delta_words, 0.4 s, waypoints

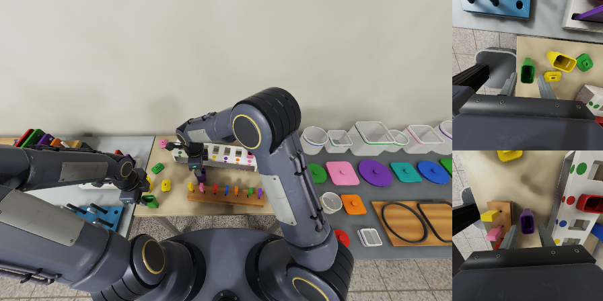R -111 640 370, 1 100 0, -4 0 100, 44. L -304 640 247, 0 100 0, -2 0 100, 44. Base. Camera 747, 0 81 58, 100 0 0

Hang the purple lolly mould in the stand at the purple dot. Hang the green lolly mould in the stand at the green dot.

R right 3 down 28 tipleft 1 L right 1 down 29 tipnear 1 ccw 1 tipleft 1 B500500500
